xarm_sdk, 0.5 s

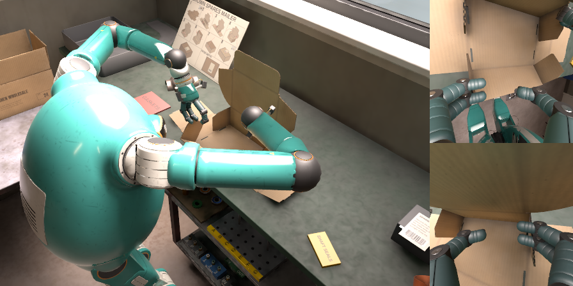R 528 -81 100, 54 38 -75, 24 -92 -30, 46, tips 0 -32 130, 12 31 131, -12 33 131. L 381 77 118, 7 -43 -90, -2 -90 43, 46, tips 0 32 130, 12 -31 131, -12 -31 131. Base. Camera -275 -849 982, 47 60 -64, 79 -62 0
right.set_servo_cartesian([527.8, -81.3, 100.2, -158.4, -36.5, 1.4])
right.set_gripper_position(313)
right.move_thumb(0.0, -31.7, 130.0)
right.move_index(11.5, 31.1, 130.9)
right.move_middle(-11.5, 32.6, 131.1)
left.set_servo_cartesian([381.0, 76.5, 118.2, 154.4, -3.9, 0.8])
left.set_gripper_position(307)
left.move_thumb(0.0, 31.9, 129.5)
left.move_index(11.5, -30.8, 130.7)
left.move_middle(-11.5, -30.7, 131.0)
base.move(0.0, 0.0, 0.0)

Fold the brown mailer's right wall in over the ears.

right.set_servo_cartesian([529.6, -81.8, 100.4, -157.6, -36.2, 1.0])
right.set_gripper_position(331)
right.move_index(11.5, 31.0, 130.7)
right.move_middle(-11.5, 36.2, 133.9)
left.set_servo_cartesian([429.5, 79.1, 116.9, 147.0, -3.8, 0.8])
left.set_gripper_position(313)
left.move_thumb(0.0, 31.7, 129.8)
left.move_index(11.5, -31.2, 130.2)
left.move_middle(-11.5, -32.1, 131.1)
